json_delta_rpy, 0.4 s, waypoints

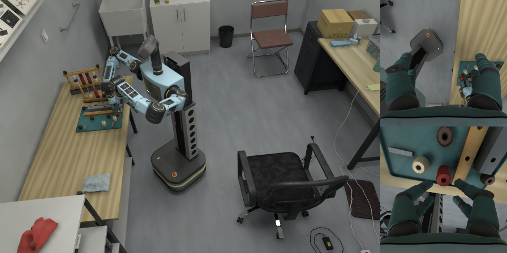R 289 -315 863, -9 4 -100, -41 -91 0, 38, tips 18 -27 131, 19 27 132, -19 27 131, -19 -27 131. L 349 37 1126, 0 0 -100, 81 -59 0, 112, tips 19 66 131, 19 -66 131, -19 -66 131, -19 66 131. Base. Camera 784 1250 2262, -41 -54 -74, -76 65 -5

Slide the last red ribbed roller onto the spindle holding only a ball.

{"right": {"position": {"x": 0.6, "y": -0.5, "z": -23.9}, "rotation": {"roll": 0.1, "pitch": -0.2, "yaw": -0.2}, "grip": 0.35, "index": {"index_x": 0.0, "index_y": 0.4, "index_z": -0.1}, "middle": {"middle_x": 0.0, "middle_y": 0.2, "middle_z": 0.0}, "ring": {"ring_x": 0.0, "ring_y": 0.2, "ring_z": 0.8}}, "left": {"position": {"x": 0.0, "y": 0.3, "z": 0.6}, "rotation": {"roll": -0.1, "pitch": 0.3, "yaw": 0.0}}, "base": {"forward": -0.3, "left": -0.1, "turn_left": 0.0}}
